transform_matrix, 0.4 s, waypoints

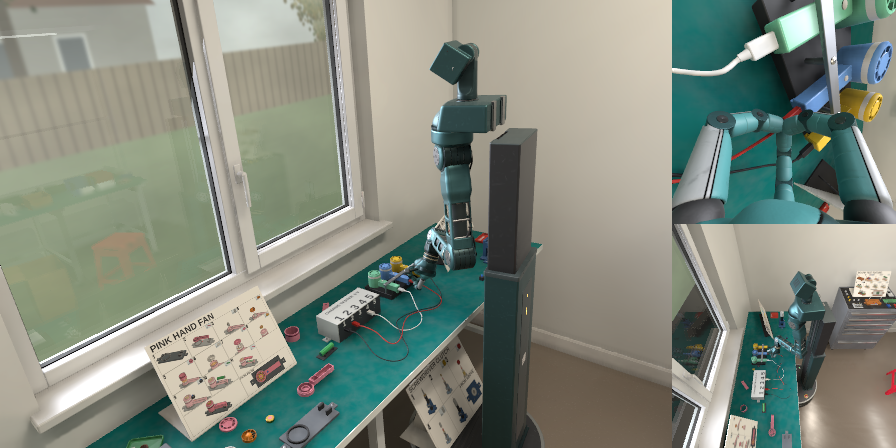R 301 -134 806, 54 -21 -81, 35 -82 45, 0, tips 0 -9 137, 5 3 135, -9 5 138. Base. Camera -493 1473 1803, 55 -75 -37, -83 -55 -10
matrix: 0.762 0.350 0.545 0.301 0.529 -0.821 -0.212 -0.134 0.373 0.450 -0.811 0.806; gripper: 0.000; thumb: 0.000 -0.009 0.137; index: 0.005 0.003 0.135; middle: -0.009 0.005 0.138
base: 0.000 0.000 0.000

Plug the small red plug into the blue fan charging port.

matrix: 0.763 0.351 0.542 0.299 0.528 -0.822 -0.212 -0.134 0.372 0.448 -0.813 0.805; thumb: 0.000 -0.002 0.129; index: -0.002 -0.001 0.126; middle: 0.002 -0.001 0.125
